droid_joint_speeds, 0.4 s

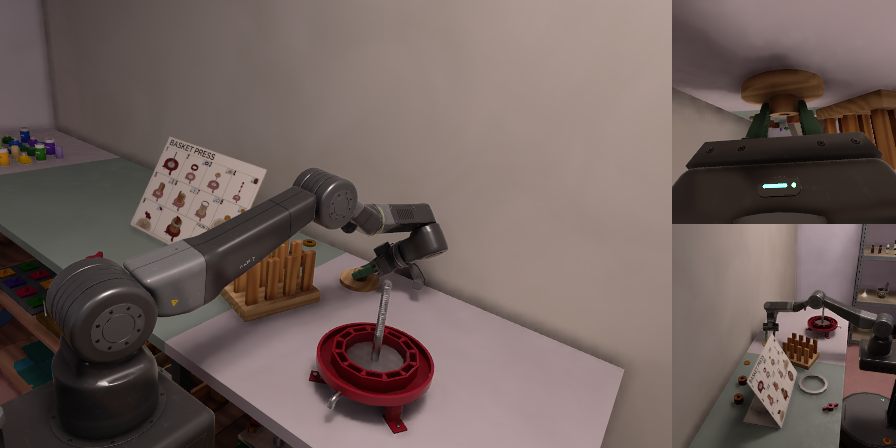R joints 9 83 17 48 96 72, 782 3 31, -10 76 -64, -99 -13 0, 39. Torso joints 452. Base. Camera -245 -596 643, 77 52 -38, 60 -80 11

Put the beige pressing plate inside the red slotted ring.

[0.01, -0.18, 0.09, 0.01, 0.06, 0.06, 1.00, 0.001, 0.000, 0.000, 0.000]
